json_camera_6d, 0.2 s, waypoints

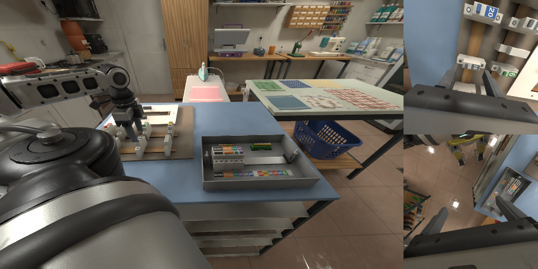R 206 -40 23, 0 78 63, -67 -47 58, 110. L -249 -4 517, 0 78 63, -4 -63 78, 57. Base. Head 48 39. Camera 426, 0 -78 -63
{"right": {"position": [0.206, -0.040, 0.023], "rotation": [-0.744, 0.421, -0.519, -0.668, -0.470, 0.577], "gripper": 0.110}, "left": {"position": [-0.249, -0.004, 0.517], "rotation": [-0.999, 0.029, -0.035, -0.045, -0.630, 0.776], "gripper": 0.057}, "base": [0.000, 0.000, 0.000], "head": [0.839, 0.682]}

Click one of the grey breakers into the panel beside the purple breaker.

{"right": {"position": [0.206, -0.040, 0.023], "rotation": [-0.744, 0.421, -0.519, -0.668, -0.470, 0.577], "gripper": 0.110}, "left": {"position": [-0.248, 0.018, 0.536], "rotation": [-0.999, 0.034, -0.042, -0.054, -0.628, 0.776], "gripper": 0.057}, "base": [0.000, 0.000, 0.000], "head": [0.839, 0.680]}
